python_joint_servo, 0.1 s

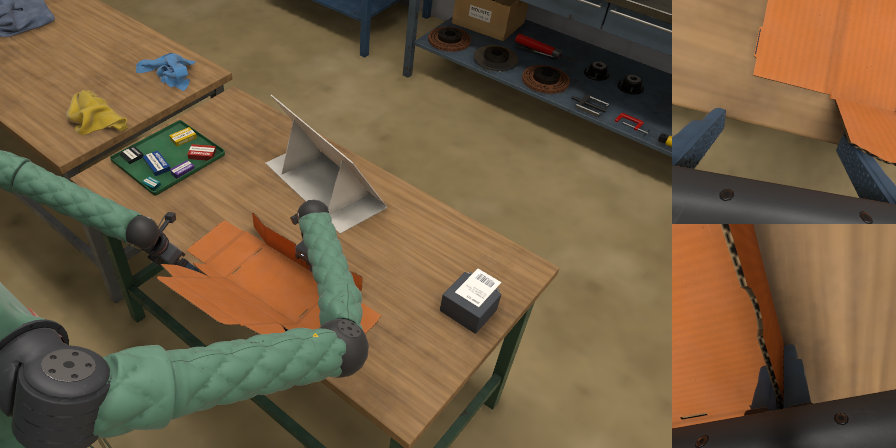R joints 63 24 -82 73 67 -80 -41, 879 -73 808, 0 0 -100, 100 0 0, 3. L joints 62 56 -99 118 34 -60 78, 656 247 806, 42 -5 -91, -3 -100 5, 110. Torso joints 800. Base. Camera -76 -874 2251, 56 42 -71, 61 -79 1
right.servo_j([1.100, 0.411, -1.427, 1.271, 1.169, -1.396, -0.709])
right.gripper.move(0.003)
left.servo_j([1.078, 0.984, -1.725, 2.055, 0.585, -1.045, 1.369])
left.gripper.move(0.110)
torso.move(0.800)
base.move(0.000, 0.000, 0.000)

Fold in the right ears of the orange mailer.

right.servo_j([1.098, 0.410, -1.428, 1.269, 1.168, -1.392, -0.710])
right.gripper.move(0.000)
left.servo_j([1.138, 0.941, -1.717, 2.000, 0.774, -1.063, 1.285])
base.move(0.000, 0.000, 0.001)
